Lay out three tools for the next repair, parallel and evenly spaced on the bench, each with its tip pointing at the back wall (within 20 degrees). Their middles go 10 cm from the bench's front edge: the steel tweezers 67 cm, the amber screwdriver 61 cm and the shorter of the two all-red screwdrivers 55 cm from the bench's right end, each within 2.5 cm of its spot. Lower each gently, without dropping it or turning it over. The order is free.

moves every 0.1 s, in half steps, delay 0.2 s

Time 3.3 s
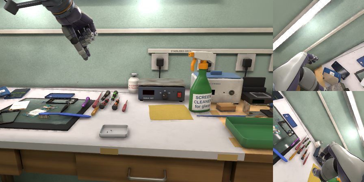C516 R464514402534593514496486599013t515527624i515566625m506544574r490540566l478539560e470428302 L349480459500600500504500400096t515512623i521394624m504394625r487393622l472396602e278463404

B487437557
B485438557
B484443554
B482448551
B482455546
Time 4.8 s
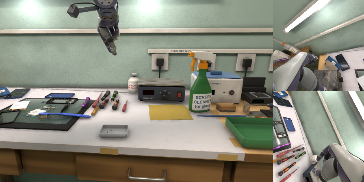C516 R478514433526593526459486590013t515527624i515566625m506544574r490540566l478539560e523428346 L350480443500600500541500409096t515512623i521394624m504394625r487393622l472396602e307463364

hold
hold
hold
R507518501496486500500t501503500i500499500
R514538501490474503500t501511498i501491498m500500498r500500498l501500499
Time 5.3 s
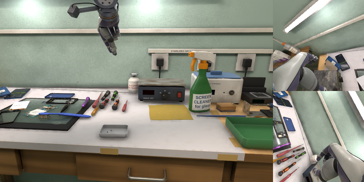C516 R479514433526593526459486590013t515527624i515566625m506544574r490540566l478539560e523428346 L350480442500600500541500409096t515512623i521394624m504394625r487393622l472396602e307463364

R516546500488468504500t500504499i500498499m500499500r499500500l501500500
R516546500488466502500t501511497i501490497m500500498r500500498l500500498
R517546502488466502500t500499501i500501501m500500501r500500501l500500501
R517546502488468504500t501506499i501494499m500500498r500500498l500500499
R514546501488468504500t499494502i499507502m500500502r500500501l500500501
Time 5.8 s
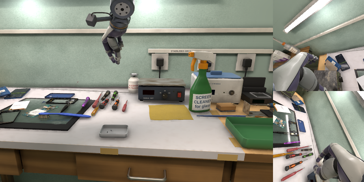C516 R482525433518596523438493578000t516537622i516558623m506543573r490540565l479539558e521426350 L350480442500600500541500409096t515512623i521394624m504394625r487393622l472396602e307463364

R517546502488466502500t499494501i498505501
R515546503488466502500
R514548501488468504500
R514548501488468504500i500501501
R514546501488468502500
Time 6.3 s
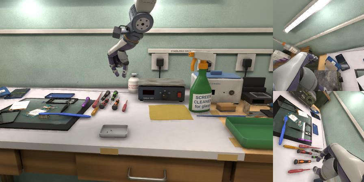C516 R486537433509598516417498555007t515531624i515563625m506544575r490540566l478539559e515424366 L350480442500600500541500409096t515512623i521394624m504394625r487393622l472396602e307463364

R510546502488466502500
R508548502490466503500
R508548502490468503500
R507546501488470502500
R505542502489472501500
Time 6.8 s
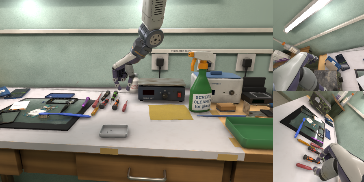C516 R489550433502600507404500527008t515531624i515564626m506544575r490540566l478539559e513434380 L350480442500600500541500409096t515512623i521394624m504394625r487393622l472396602e307463364

R501534502492478502500
R500518500496486502500
R500506500
R500500500500500500500
hold
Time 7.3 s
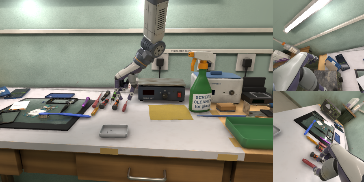C516 R490559433500600500400500507008t515531624i515564626m506544575r490540566l478539559e513445388 L350480443500600500541500409096t515512623i521394624m504394625r487393622l472396602e307463364

R500502500
R499512503
R499524503
R500528500
R500526500
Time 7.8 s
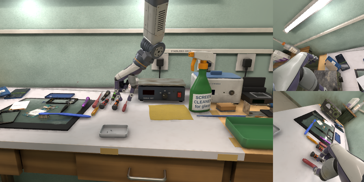C516 R490561433500600500400500507008t515531624i515564626m506544575r490540566l478539559e513446388 L350480442500600500541500409096t515512623i521394624m504394625r487393622l472396602e307463364

R498520501
R498516501
R500512500
R500510500
hold
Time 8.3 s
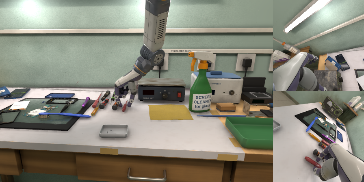C516 R489567434500600500400500508008t515531624i515564626m506544575r490540566l478539559e514452389 L350480442500600500541500409096t515512623i521394624m504394625r487393622l472396602e307463364

R500504500
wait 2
R502502499t500504500i500495500
hold
Ri500494500
Rt500503500i501493499
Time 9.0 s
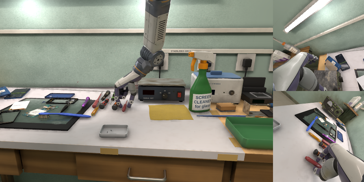C516 R489567434500600500400500508007t515531624i515562626m506544575r490540566l478539559e514453389 L350480442500600500541500409096t515512623i521394624m504394625r487393622l472396602e307463364

Rt500499500i500496499
R503502501t501504499i501494498m500500499
Rt501509497i502490496m500500497r500500497l501500497
R500500500t501512496i502489496
R500492500m500500497r500500497
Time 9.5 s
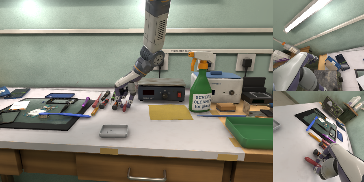C516 R489567434500600500400500508003t515533624i516558626m506544575r490540566l478539559e514453389 L350480442500600500541500409096t515512623i521394624m504394625r487393622l472396602e307463364

R500484500t501512497m500500497r500500497l501501497
R500476500m500500497
R499470498m500500497r500500497l500501498
R500466500m500500497r500500497l500500498
R500466500
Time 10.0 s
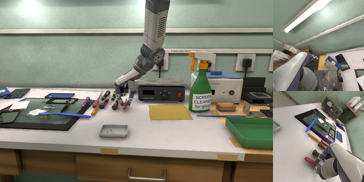C516 R489564434500600500400500507001t515534624i516557625m506544570r490540561l479540555e514450389 L350480442500600500541500409096t515512623i521394624m504394625r487393622l472396602e307463364

R500478500m500500497r500501498l500501498
hold
Rm500500497r500501498
hold
R500500496
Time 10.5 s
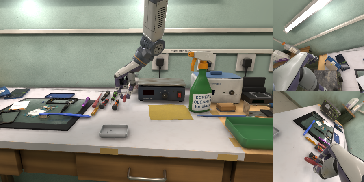C516 R489558434500600500400500508001t515534624i516557625m506544565r490541558l479541552e512445388 L350480442500600500541500409096t515512623i521394624m504394625r487393622l472396602e307463364

R503498476t502511496m500501499r499501499l500501499
R506498456500502500500
R510496434
R511494419500502500500
R515494406499504498500
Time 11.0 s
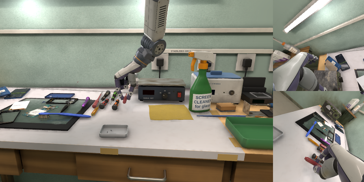C516 R490558429500600500400500508002t515534624i516557625m507545563r490542556l478542551e514442385 L350480443500600500541500409096t515512623i521394624m504394625r487393622l472396602e307463364

R521494400499504498500
R536494401498504501500
R554496414498504501500
R574498431
R592498446498504501500e506498486
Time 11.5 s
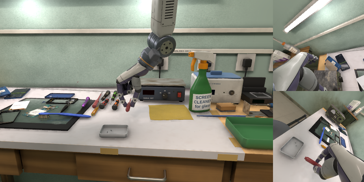C516 R495556404500600500401500511002t515534624i516557625m507545563r490542556l478542551e517433374 L350480442500600500541500409096t515512623i521394624m504394625r487393622l472396602e307463364

R598500459
R600502467499504498500
R601502468499504498500
R601500468499504498500
R595502470
